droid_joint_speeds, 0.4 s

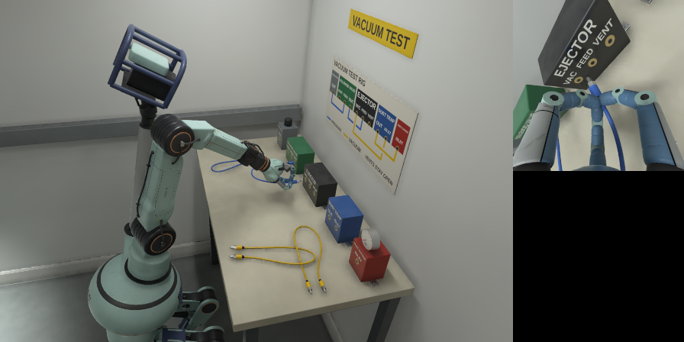R joints -27 -3 119 -82 23 -96, 532 159 69, 77 2 -64, -63 -17 -76, 2, tips 0 -6 130, 10 5 133, -10 4 133. Torso joints 58. Base. Camera 79 -973 911, 22 81 -55, 97 -24 2

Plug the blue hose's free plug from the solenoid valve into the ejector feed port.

[0.13, 0.09, 0.03, -0.41, -0.08, 0.35, 1.00, 0.000, 0.000, 0.000, 0.000, 0.000, 0.000, 0.000, 0.000, 0.000, 0.000, 0.000, 0.000, 0.000]
